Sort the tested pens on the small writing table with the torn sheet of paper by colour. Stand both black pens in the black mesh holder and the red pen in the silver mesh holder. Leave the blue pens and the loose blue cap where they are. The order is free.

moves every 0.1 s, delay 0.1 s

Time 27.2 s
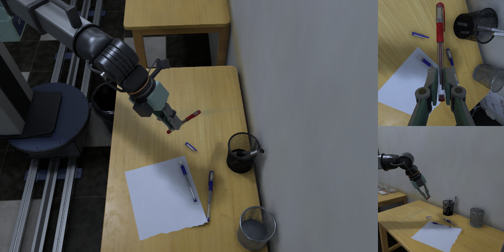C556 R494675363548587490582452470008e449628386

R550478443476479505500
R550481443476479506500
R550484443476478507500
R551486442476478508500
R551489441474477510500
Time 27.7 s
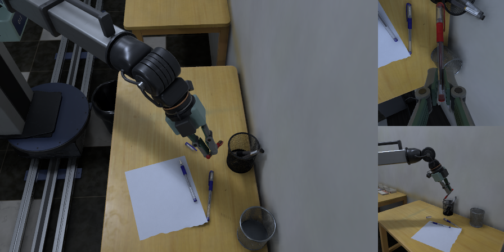C556 R518666336546584473589458519008e475620367

R551492441473477511500
R548497445473477513500
R543500451474478513500
R532502462479482511500
R522502474484487508500
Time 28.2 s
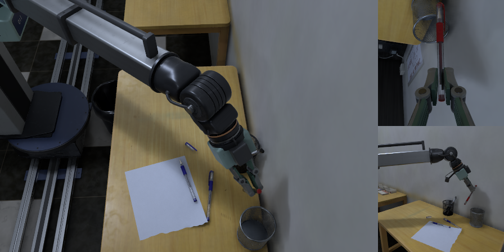C556 R538663313544579457580488559008e496621353

R511502487491493505500
hold
hold
hold
hold
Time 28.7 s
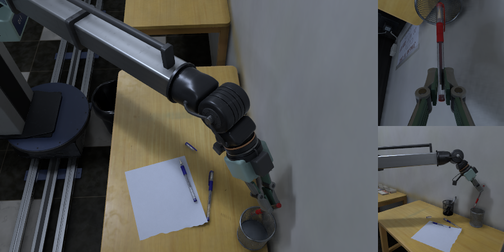C556 R543664308543576452574500567008e499623351

R500500500
R500503500
R500509500
R500521500
R500534500
R500544500
R500549500499499500500
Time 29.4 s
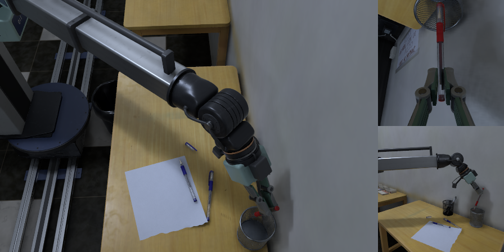C556 R542670308543577452574500567008e499628351

R499547500
R500539500
R500529500
R500518500
R500511501
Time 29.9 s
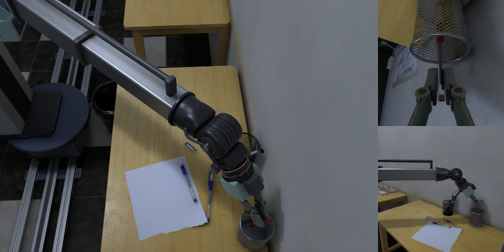C556 R543689308544576452574500567008e499646352

hold
hold
R500501500
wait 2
R500501500500500500521
hold
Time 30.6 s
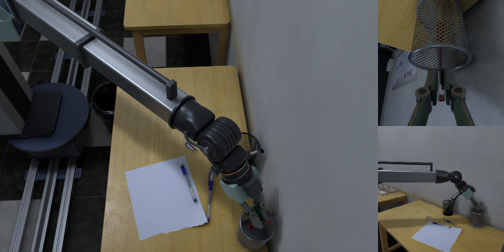C556 R542690308544576452574500567008e499647352

hold
hold
R498496501
R496491504
R490483511
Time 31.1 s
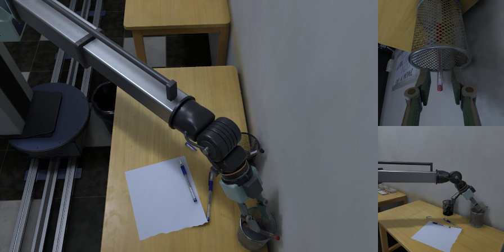C556 R542690308544576452574500567030e498646352

R483474520
R475466528
R468461535
R465462538
R465467538
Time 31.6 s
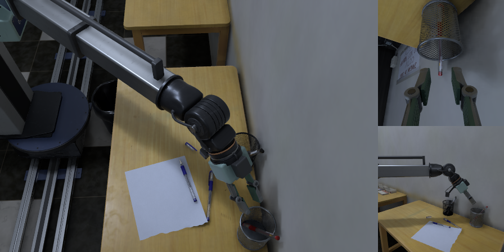C556 R533678318544576452574500567030e488634364

R471474532
R478482524
R487489515
hold
R498498503
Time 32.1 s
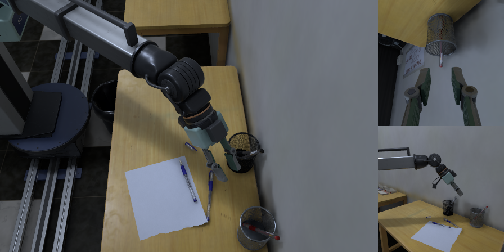C556 R523669329544576452574500567029e479628373

hold
hold
hold
hold
hold
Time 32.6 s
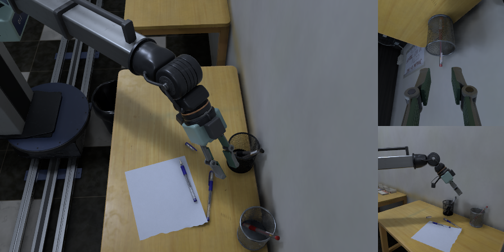C556 R522668330544576452574500567029e478627374

hold
hold
hold
hold
hold
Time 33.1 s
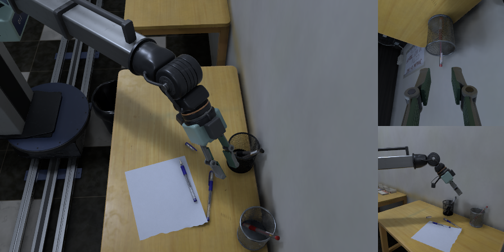C556 R522668330544576452574500567029e478627374

done
